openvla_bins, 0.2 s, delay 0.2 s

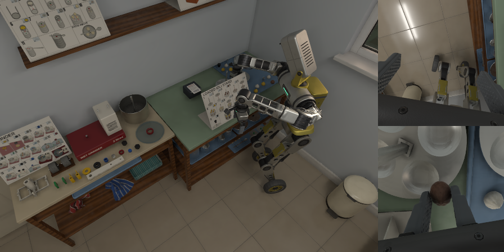R 397 -380 1978, 4 64 76, 72 -55 43, 29. L 278 -13 1293, 3 64 76, -12 -76 64, 110. Base. Camera 2154, -3 -64 -76

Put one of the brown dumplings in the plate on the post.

126 136 137 128 128 128 64 128 128 128 128 128 128 255 128 128 128
